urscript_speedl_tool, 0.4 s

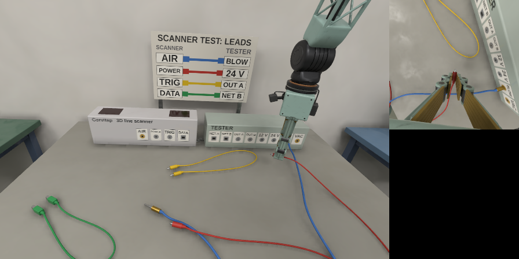R 339 410 592, -1 100 0, 44 0 90, 12. Camera 507, 3 49 87, 100 -5 0

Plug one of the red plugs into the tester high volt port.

speedl(in_tool([-0.027, 0.095, -0.007, 0.00, 0.01, 1.26]), a=5)
rq_move(255)
